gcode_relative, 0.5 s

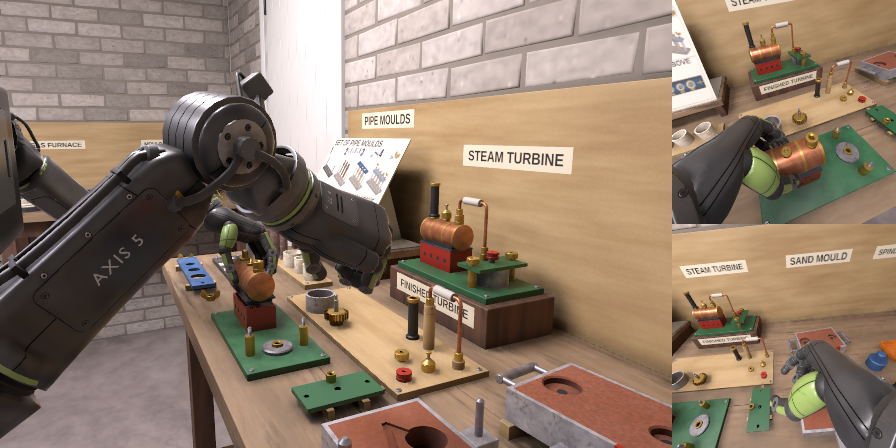R 465 -359 1053, 21 61 -76, 94 -33 -1, 21, tips 15 21 125, 15 72 125, 6 43 74, -10 40 66, -22 40 59. L 457 19 948, 0 -47 -88, -100 0 0, 43, tips 15 -17 124, 21 -76 125, 4 -75 125, -12 -73 121, -27 -74 109. Camera 252 -819 1196, 40 90 -18, 91 -41 -1

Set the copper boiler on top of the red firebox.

T1 G91 G1 X0.0 Y0.0 Z0.0 A0.0 B0.0 C0.0 S21.1
T2 G91 G1 X1.0 Y0.4 Z-5.9 A-2.2 B-0.2 C-1.7 S28.6
